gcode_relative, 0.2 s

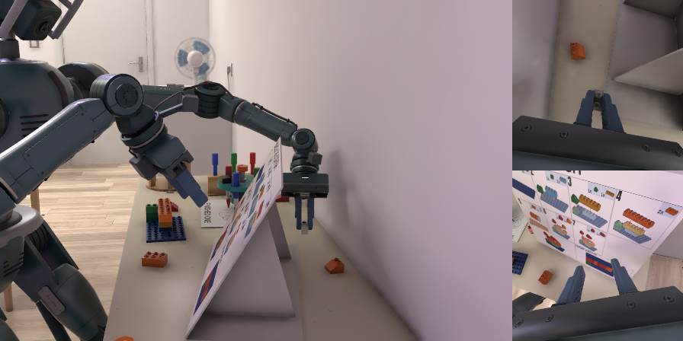R 485 -131 225, 36 45 -82, 78 -62 0, 45. L 611 228 64, 15 -58 -80, -97 -25 0, 15. Base. Camera 820 -894 473, -27 93 -24, 96 28 2

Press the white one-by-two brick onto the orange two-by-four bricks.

T2 G91 G1 X-39.0 Y17.8 Z22.0 A-1.2 B-0.6 C-8.8 S0.0
